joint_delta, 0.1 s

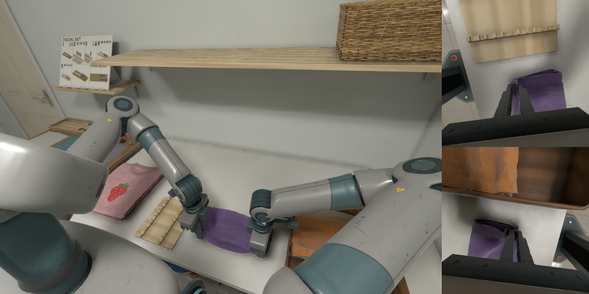R joints 106 41 -127 138 74 -64 8, 425 -200 821, 7 0 -100, -100 0 -7, 9. L joints 107 13 -123 129 79 -59 26, 422 32 821, 8 0 -100, 100 0 8, 16. Torso joints 643. Base. Camera 10 -264 1533, 76 34 -54, 37 -93 -7

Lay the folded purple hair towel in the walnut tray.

R510504504506507496499497 L510503506502514498492494 B500500500
